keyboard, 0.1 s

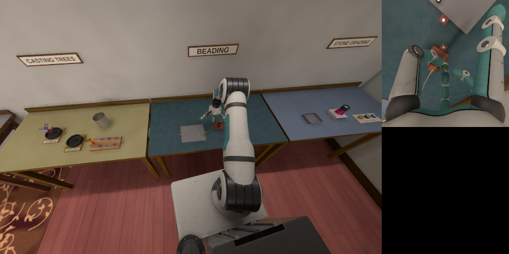R 188 880 718, 0 100 0, 19 0 98, 25, tips 0 -20 132, 103 -34 138, 12 17 133, -12 16 132, -107 -35 134. Camera 1799, 0 81 58, 100 0 0

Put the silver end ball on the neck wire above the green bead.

> r2
